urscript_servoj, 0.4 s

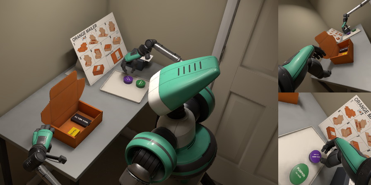R joints 51 71 -30 73 96 -67 -40, 558 -492 877, 0 1 -100, 87 50 1, 21, tips 15 29 124, 23 64 126, 6 65 125, -10 40 66, -21 39 59. L joints 22 42 15 106 102 -77 -49, 504 261 965, 28 -51 -82, -40 71 -58, 57, tips 14 -11 124, 21 -83 125, 4 -83 125, -12 -84 121, -27 -86 109. Torso joints 194. Base. Camera -243 1056 2158, 32 -70 -64, -86 -50 12
servoj([0.8900, 1.2434, -0.5254, 1.2820, 1.6835, -1.1726, -0.6987]) # right
rq_move(200) # right
set_thumb([0.015, 0.029, 0.124]) # right
set_index([0.023, 0.064, 0.126]) # right
set_middle([0.006, 0.065, 0.125]) # right
set_ring([-0.010, 0.040, 0.066]) # right
set_little([-0.021, 0.039, 0.059]) # right
servoj([0.3862, 0.7251, 0.2579, 1.8494, 1.7852, -1.3440, -0.8466]) # left
rq_move(103) # left
set_thumb([0.014, -0.011, 0.124]) # left
set_index([0.021, -0.083, 0.125]) # left
set_middle([0.004, -0.083, 0.125]) # left
set_ring([-0.012, -0.084, 0.121]) # left
set_little([-0.027, -0.086, 0.109]) # left
set_torso([0.194])
set_base([0.000, 0.000, 0.0000])

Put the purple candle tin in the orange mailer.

servoj([0.8586, 1.2544, -0.5224, 1.2985, 1.6960, -1.1477, -0.6992]) # right
rq_move(54) # right
set_thumb([0.015, -0.001, 0.125]) # right
set_index([0.023, 0.095, 0.126]) # right
set_middle([0.006, 0.095, 0.126]) # right
set_ring([-0.011, 0.040, 0.066]) # right
set_little([-0.021, 0.040, 0.059]) # right
set_thumb([0.015, -0.011, 0.124]) # left
set_index([0.021, -0.084, 0.125]) # left
set_base([0.000, 0.000, -0.0002])
